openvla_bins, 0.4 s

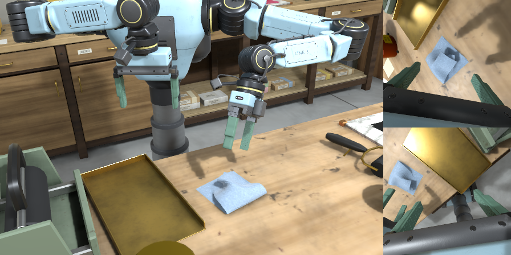R -97 -58 849, 5 88 47, -99 -2 14, 110. L 109 41 897, -22 97 3, 44 7 90, 110. Camera 560, -5 -88 -47

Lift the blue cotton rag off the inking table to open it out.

128 128 128 128 128 128 255 123 128 129 123 137 132 255
